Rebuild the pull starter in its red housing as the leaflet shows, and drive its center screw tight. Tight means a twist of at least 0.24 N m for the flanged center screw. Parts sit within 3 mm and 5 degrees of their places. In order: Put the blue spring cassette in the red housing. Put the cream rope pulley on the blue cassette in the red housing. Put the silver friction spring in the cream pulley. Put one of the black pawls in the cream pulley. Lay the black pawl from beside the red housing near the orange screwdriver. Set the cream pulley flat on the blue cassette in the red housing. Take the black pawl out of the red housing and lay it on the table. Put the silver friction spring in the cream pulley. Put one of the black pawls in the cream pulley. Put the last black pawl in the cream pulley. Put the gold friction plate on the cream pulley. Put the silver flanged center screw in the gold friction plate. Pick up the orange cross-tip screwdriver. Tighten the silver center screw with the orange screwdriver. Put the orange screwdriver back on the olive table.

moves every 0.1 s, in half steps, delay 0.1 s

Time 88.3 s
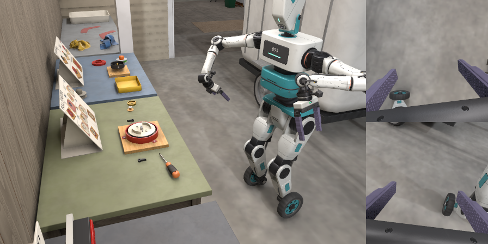C530 R572750769556569546564500423128e562658791 L653705563523593470421500439128e712641571

R517524555506492492500
hold
R500500500
hold
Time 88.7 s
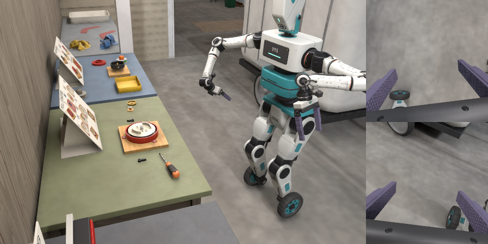C530 R575755779557564551567499426128e564660792 L653705563523593470421500439128e712641571

hold
R499504498 L500502500
R499510498e498510499 L500510500e502510501
R500516500e498518499 L500518500e502520501
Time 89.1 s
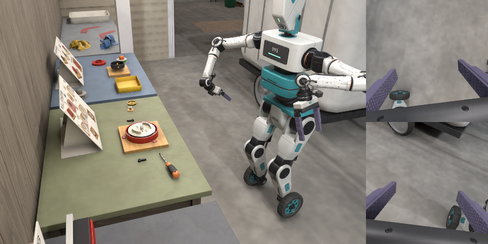C530 R575755778557565551568500426128e564660792 L653705563523593470421500439128e712641571

R500522500e500524500 L500524500e502526499
R500530500e500532500 L500530500e500530500
R500538500e500538500 L500536500e500536500
R500542500e499542498 L500542500e502540499
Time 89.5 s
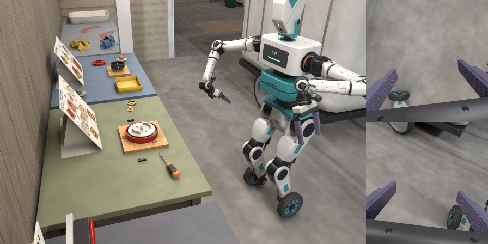C530 R576761778557564551567500426128e564666792 L653711563523593470421500439128e712647571

R500548500e499544496 L500548500e502542499
R500548500e499546496 L500548500e500542500
R500500500 L500500500
hold
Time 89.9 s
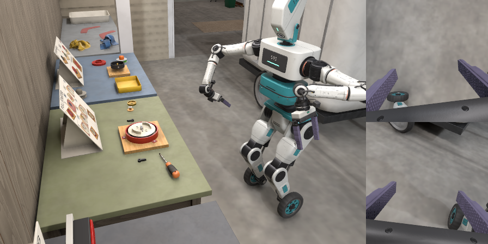C530 R575767778557564551568500426128e563672792 L653717563523593470421500439128e712653571

hold
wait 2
R500498500 L500498500
R500506500e500508500 L500506500e500508500
R500516500e500516500 L500516500e500516500
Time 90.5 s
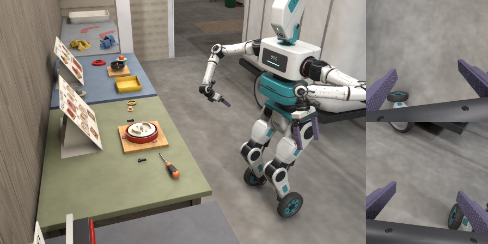C530 R576768778557564551568500426128e563672792 L653718563523593470421500439128e712653571

R500518500500500500500e499518498 L500518500500500500500e500518500
Re500520500 Le500520500
R500516500500500500500e500518500 L502516499500500500500e500518500
hold
R498516501500500500500e500518500 L502516499500500500500e500518500
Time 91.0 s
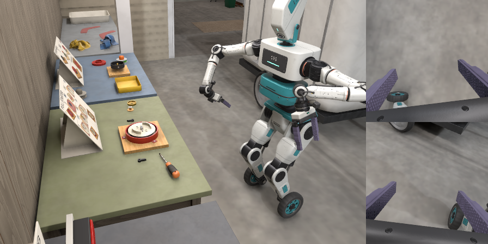C530 R576769778557564551568500426128e563673792 L653718563523593470421500439128e712654571

hold
R500498500 L500500500
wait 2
R500488500500500500500e500490500 L500488500500500500500e500490500
R498478501e501480502 L500476500e500480500
R498504499e500504500 L500502500e500504500
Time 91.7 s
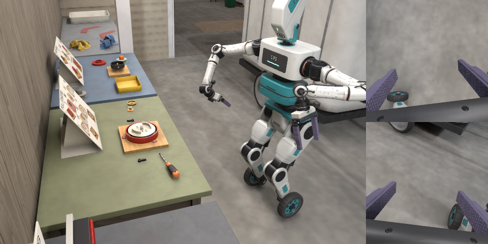C530 R576767778557564552568499426128e564672792 L653717563523593470420500439128e712653571

R500516500
hold
R500500500 L500500500
hold
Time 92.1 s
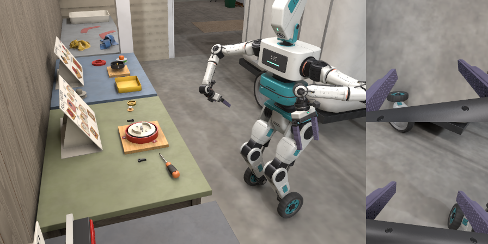C530 R576768778557564551568499426128e563673792 L653718563523593470420500439128e712654571

hold
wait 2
R500494500 L500494500
R500486500e500486500 L500486500e500486500
R498482501e499480498 L500482500e500478500
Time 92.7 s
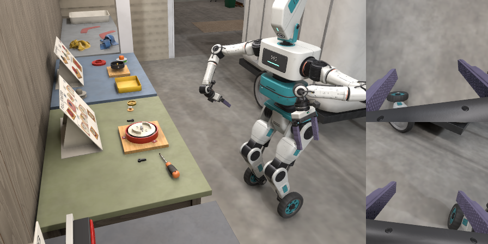C530 R576768778557564552568499426128e564673792 L653717563523593470421500439128e712654571

R500490500e499486498 L500488500e500484500
R500498500
hold
hold
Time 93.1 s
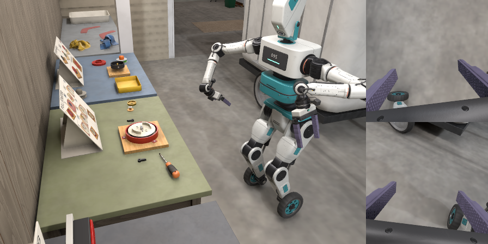C530 R576765778557564552568499426128e563670791 L653715563523593470421500439128e712650571

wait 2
R500496500 L500496500
R500484500e500482500 L500484500e500482500
R500466500e499466498 L500466500e500464500
R500454500e500456500 L500454500e500456500
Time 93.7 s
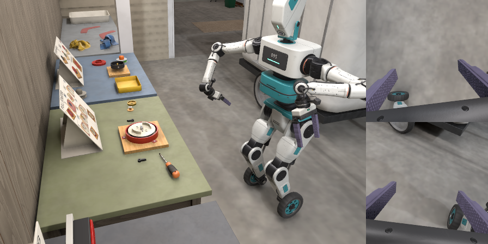C530 R576763778557564552568499426128e564668792 L653713563523593470421500439128e712649571

R500450500e501454504 L500450500e500458500
R500452500e501456504 L500454500e500460500
R500460500e500460500 L500460500e500460500
R500468500e499464496 L500468500e500460500
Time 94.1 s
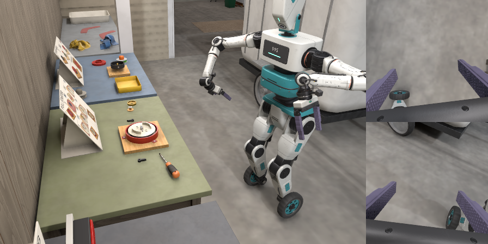C530 R576753778557564551568499426128e564658792 L653702563523593470421500439128e712640571

R500482500e498476492 L500482500e500470500
hold
hold
hold
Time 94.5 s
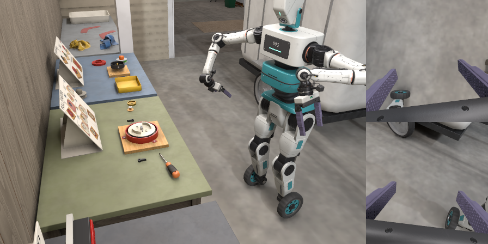C530 R576748778557564552568499426128e563653791 L653698563523593470421500439128e712633571

hold
R502500493
R513508463501504498500
R523518432503508497500
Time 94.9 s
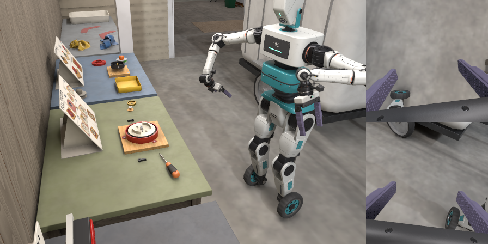C530 R576748778557564551568499426128e563653791 L653698563523593470421500439128e712634571

R527520418503510497500
R529520415503510497500
R529520415503510495500
R529520415501510496500
